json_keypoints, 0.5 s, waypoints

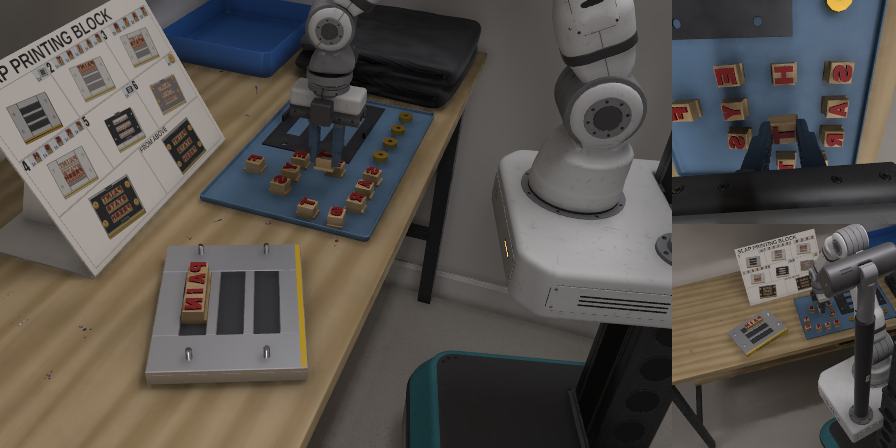R 465 -2 69, 0 0 -100, -98 20 0, 25. Camera 397 988 655, 4 -81 -59, -100 -8 5
{"arm": {"points": [464.6, -2.6, 188.6, 486.7, -7.0, 68.6, 442.6, 2.0, 68.6]}}

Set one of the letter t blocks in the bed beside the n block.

{"arm": {"points": [529.8, 176.8, 196.0, 549.0, 176.7, 76.0, 510.1, 177.7, 76.1]}}
